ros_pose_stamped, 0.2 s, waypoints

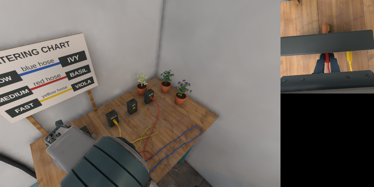R -59 640 923, 3 34 -94, 100 -7 0, 14. Base. Head 46 43. Camera -19 210 1550, 51 52 -68, 72 -70 0
pose: {position: {x: -0.0589, y: 0.6404, z: 0.9228}, orientation: {x: -0.720, y: -0.672, z: -0.128, w: 0.119}}
gripper: {position: 0.0143}
base: {forward: 0.0000, left: 0.0000, turn_left: 0.000}
head: {pan: 0.800, tilt: 0.750}

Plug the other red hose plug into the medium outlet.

pose: {position: {x: -0.0597, y: 0.6399, z: 0.9236}, orientation: {x: -0.720, y: -0.671, z: -0.129, w: 0.119}}
gripper: {position: 0.0284}
